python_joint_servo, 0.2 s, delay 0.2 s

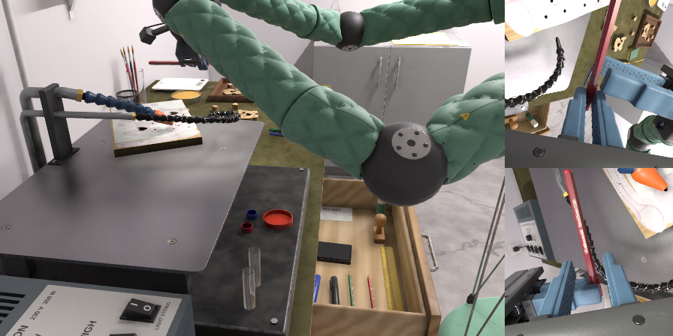R joints 72 17 -55 76 87 -73 51, 949 107 1104, 12 70 -70, 3 -71 -71, 32. L joints 67 34 -49 83 100 -83 -136, 917 122 1096, 1 -71 -70, 2 -70 71, 9. Torso joints 675. Camera 620 1138 1356, 16 -88 -45, -98 -17 -2
right.servo_j([1.253, 0.293, -0.954, 1.335, 1.513, -1.275, 0.892])
right.gripper.move(0.032)
left.servo_j([1.174, 0.589, -0.852, 1.444, 1.744, -1.448, -2.381])
left.gripper.move(0.009)
torso.move(0.675)

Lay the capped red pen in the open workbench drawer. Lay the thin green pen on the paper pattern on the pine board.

right.servo_j([1.245, 0.415, -0.957, 1.461, 1.529, -1.349, 0.934])
right.gripper.move(0.048)
left.servo_j([1.172, 0.605, -0.859, 1.481, 1.739, -1.452, -2.325])
left.gripper.move(0.000)
